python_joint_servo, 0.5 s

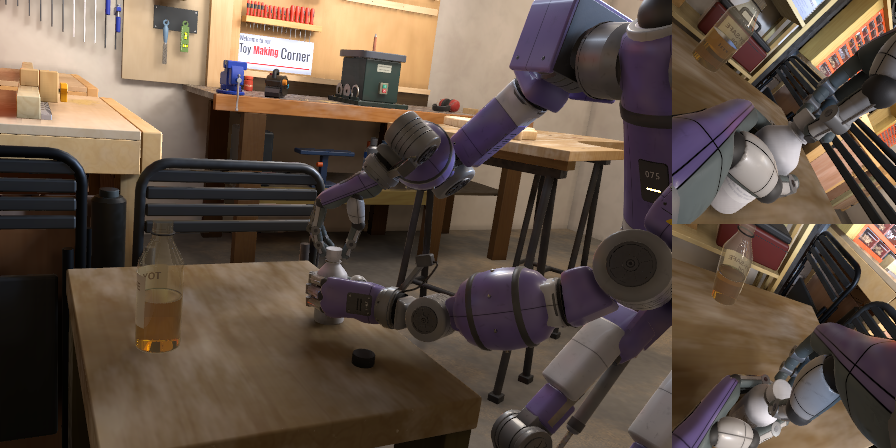R joints 44 40 -30 124 9 -98 70, 466 -241 127, 1 1 -100, 84 -54 0, 19, tips 15 28 125, 21 64 126, 4 61 125, -12 56 122. L joints 56 -6 -67 50 15 18 94, 461 -271 64, -9 -99 -11, -100 9 -1, 13, tips 15 -30 124, 20 -63 124, 5 -53 124, -12 -59 121. Torso joints 384. Camera 924 650 410, -44 -87 -23, -90 43 11
right.servo_j([0.770, 0.706, -0.518, 2.164, 0.150, -1.716, 1.215])
right.gripper.move(0.019)
right.move_thumb(0.015, 0.028, 0.125)
right.move_index(0.021, 0.064, 0.126)
right.move_middle(0.004, 0.061, 0.125)
right.move_ring(-0.012, 0.056, 0.122)
left.servo_j([0.974, -0.097, -1.163, 0.864, 0.255, 0.317, 1.642])
left.gripper.move(0.013)
left.move_thumb(0.015, -0.030, 0.124)
left.move_index(0.020, -0.063, 0.124)
left.move_middle(0.005, -0.053, 0.124)
left.move_ring(-0.012, -0.059, 0.121)
torso.move(0.384)

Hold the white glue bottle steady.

right.servo_j([0.783, 0.680, -0.525, 2.152, 0.121, -1.761, 1.238])
right.gripper.move(0.026)
right.move_thumb(0.015, 0.026, 0.125)
right.move_index(0.021, 0.068, 0.126)
right.move_middle(0.004, 0.066, 0.125)
right.move_ring(-0.012, 0.060, 0.122)
left.servo_j([0.971, -0.098, -1.160, 0.862, 0.254, 0.321, 1.638])
left.gripper.move(0.000)
left.move_thumb(0.016, -0.045, 0.120)
left.move_index(0.020, -0.055, 0.122)
left.move_middle(0.004, -0.049, 0.123)
left.move_ring(-0.013, -0.057, 0.120)
